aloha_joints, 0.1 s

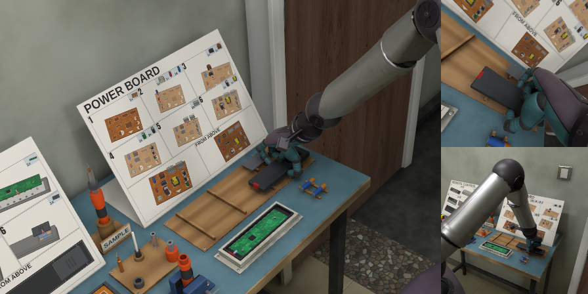R joints 8 48 19 95 -33 3 12, 630 105 15, 0 0 -100, 93 37 0, 32, tips 16 14 110, 16 80 110, 6 43 74, -9 40 65, -22 39 59. Torso joints 663. Camera -313 596 903, 75 -28 -60, -41 -91 -9
[0.141, 0.844, 0.332, 1.665, -0.584, 0.052, 0.206, 0.34, 0.016, 0.014, 0.110, 0.016, 0.080, 0.110, 0.006, 0.043, 0.074, -0.009, 0.040, 0.065, -0.022, 0.039, 0.059, 0.663]

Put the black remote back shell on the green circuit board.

[0.141, 0.843, 0.333, 1.665, -0.584, 0.052, 0.206, 0.29, 0.016, 0.018, 0.106, 0.016, 0.075, 0.108, 0.006, 0.043, 0.074, -0.009, 0.040, 0.066, -0.021, 0.039, 0.059, 0.663]
